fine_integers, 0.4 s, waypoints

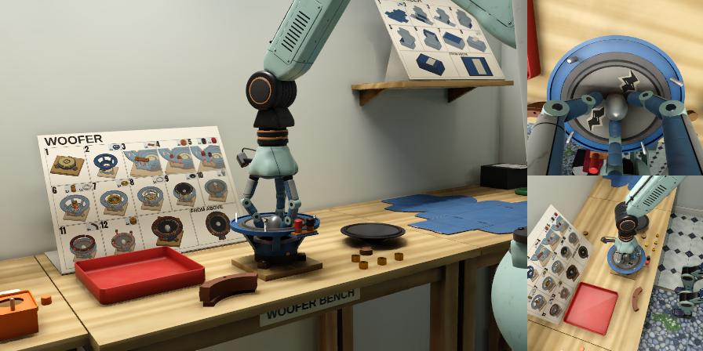R 473 146 91, 1 0 -100, -37 -93 0, 39, tips 0 -28 147, 24 14 147, -24 14 146. Base. Camera -349 746 321, 81 -57 -14, -58 -82 -3
47298,14613,9083,-30834,5979,-104,3889,0,-2757,14700,2374,1385,14660,-2368,1352,14636,0,0,0

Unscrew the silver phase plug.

47224,14572,9074,-27365,15452,-81,3887,0,-2767,14699,2333,1343,14663,-2331,1380,14625,12,46,-1
